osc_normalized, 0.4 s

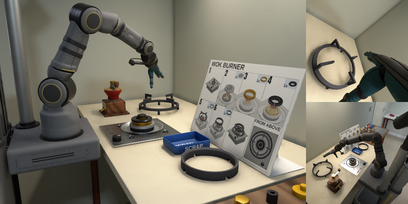R 515 210 1024, 11 1 -99, 70 71 9, 81, tips 13 -11 103, 23 120 82, 4 128 87. Base. Camera 31 -932 1222, 37 90 -23, 92 -38 -1

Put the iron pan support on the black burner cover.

[0.295, 0.448, -0.170, 0.001, 0.130, -0.421, -1.00, 0.000, 0.000, 0.000, 0.000, 0.000, 0.000, 0.000, 0.000, 0.000, 0.000, 0.000, 0.000]
